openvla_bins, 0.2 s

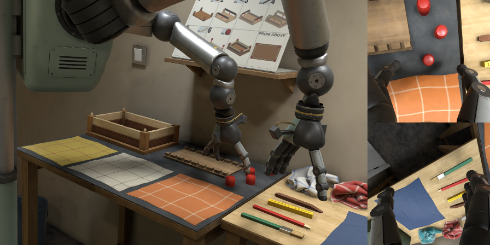R 261 132 881, -9 97 24, -47 -25 84, 126, tips 0 -75 145, 23 74 147, 0 74 147, -23 74 147. L 152 127 1227, 17 88 45, 65 24 -72, 106, tips 0 63 145, 23 -102 129, 0 -60 147, -23 -103 129. Base. Camera 480, 9 -97 -24

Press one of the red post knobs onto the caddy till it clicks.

128 128 128 128 128 128 255 128 128 128 128 128 128 128 128 128 128 128 128 128 131 130 128 128 128 184 128 126 128 128 128 128 128 134 128 128 128 128 128 128 128
